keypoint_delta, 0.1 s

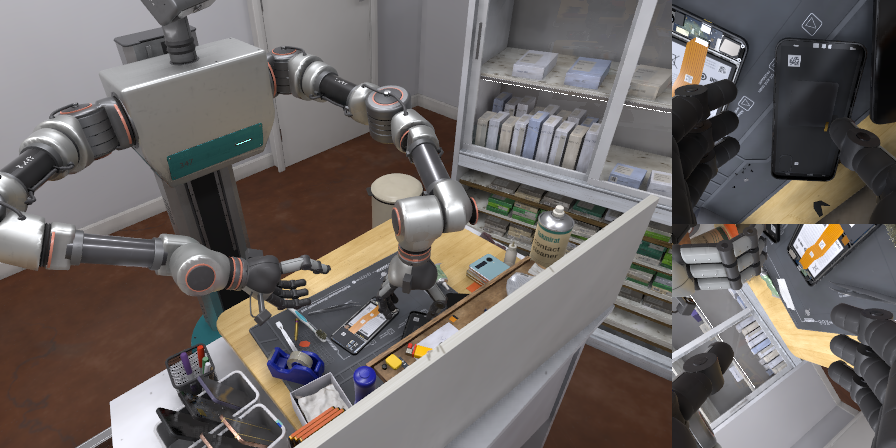R -92 650 671, 79 50 34, -57 81 12, 68, tips 0 -46 145, 23 40 147, 0 40 147, -23 40 147. L 107 723 651, -1 100 1, 93 1 -37, 64, tips 0 42 145, 23 -40 147, 0 -40 147, -23 -40 147. Base. Camera 792, -4 60 80, 100 6 0

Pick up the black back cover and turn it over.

R494509486493455527527464517t500502500i500498500m500498500r500499500 L514517496505499496496500500t500499500i500499500m500499500r500499500 B500500500
